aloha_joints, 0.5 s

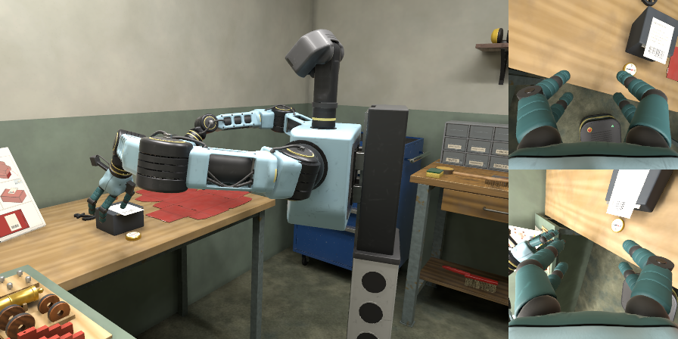R joints 106 47 -103 99 -65 40 -41, 567 -55 212, 35 66 -66, 4 -72 -70, 80, tips 19 -48 131, 19 48 131, -19 48 131, -19 -48 131. L joints 105 52 -103 101 -98 59 -39, 595 190 163, 50 -19 -85, -6 -98 18, 63, tips 19 40 131, 19 -40 131, -19 -40 131, -19 40 131. Torso joints 633. Base. Camera -105 1010 508, 32 -92 -22, -94 -33 2
[1.827, 0.909, -1.799, 1.758, -1.710, 1.025, -0.673, 0.56, 0.019, 0.040, 0.131, 0.019, -0.040, 0.131, -0.019, -0.040, 0.131, -0.019, 0.040, 0.131, 1.846, 0.818, -1.801, 1.722, -1.142, 0.696, -0.714, 0.71, 0.019, -0.048, 0.131, 0.019, 0.048, 0.131, -0.019, 0.048, 0.131, -0.019, -0.048, 0.131, 0.633, 0.000, 0.000, 0.000]

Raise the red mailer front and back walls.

[1.846, 0.907, -1.821, 1.759, -1.701, 1.016, -0.672, 0.56, 0.019, 0.040, 0.131, 0.019, -0.040, 0.131, -0.019, -0.040, 0.131, -0.019, 0.040, 0.131, 1.793, 0.714, -1.758, 1.648, -1.651, 0.998, -0.671, 0.71, 0.019, -0.048, 0.131, 0.019, 0.048, 0.131, -0.019, 0.048, 0.131, -0.019, -0.048, 0.131, 0.632, 0.000, 0.000, 0.000]
